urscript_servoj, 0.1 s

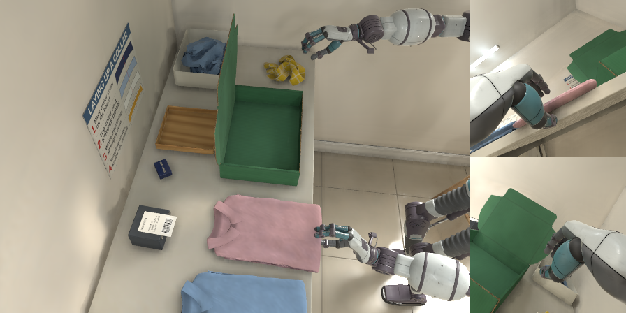R joints -6 64 23 121 50 -13 17, 648 -458 253, 69 18 -70, 68 18 71, 35, tips 21 30 153, 30 85 154, 6 86 155. L joints -1 19 -11 106 34 40 -23, 566 231 16, 98 -2 -18, -18 0 -98, 60, tips 21 -19 153, 30 -98 155, 6 -100 154. Torso joints 486. Base. Camera 783 872 1290, 8 -60 -80, -99 -13 0
servoj([-0.1111, 1.1205, 0.4023, 2.1097, 0.8731, -0.2245, 0.2911]) # right
rq_move(179) # right
set_thumb([0.021, 0.030, 0.153]) # right
set_index([0.030, 0.085, 0.154]) # right
set_middle([0.006, 0.086, 0.155]) # right
servoj([-0.0104, 0.3397, -0.1960, 1.8480, 0.5987, 0.6956, -0.3988]) # left
rq_move(126) # left
set_thumb([0.021, -0.019, 0.153]) # left
set_index([0.030, -0.098, 0.155]) # left
set_middle([0.006, -0.100, 0.154]) # left
set_torso([0.486])
set_base([0.000, 0.000, 0.0000])

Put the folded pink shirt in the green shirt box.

rq_move(178) # right
set_thumb([0.022, 0.030, 0.153]) # right
set_index([0.030, 0.086, 0.155]) # right
rq_move(130) # left
set_thumb([0.022, -0.019, 0.153]) # left
set_index([0.030, -0.096, 0.155]) # left
set_middle([0.006, -0.099, 0.154]) # left
